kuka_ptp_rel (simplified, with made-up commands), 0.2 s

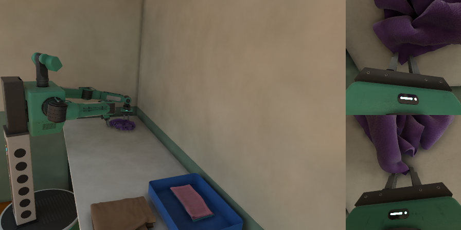R joints 83 -14 -103 61 -106 77 93, 613 199 14, 24 -6 -97, -23 -97 0, 36. L joints 81 14 -92 30 89 -80 -100, 817 240 16, 0 -1 -100, -90 44 0, 28. Torso joints 593. Base. Camera -307 -1761 889, 62 72 -32, 78 -62 11

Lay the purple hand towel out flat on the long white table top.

R: PTP_REL {A1 0.00, A2 -0.07, A3 0.02, A4 -0.05, A5 0.08, A6 0.17, A7 0.22}
R: GRIP(27.2)
L: PTP_REL {A1 0.00, A2 0.18, A3 0.03, A4 0.35, A5 0.01, A6 0.06, A7 0.14}
L: GRIP(20.8)
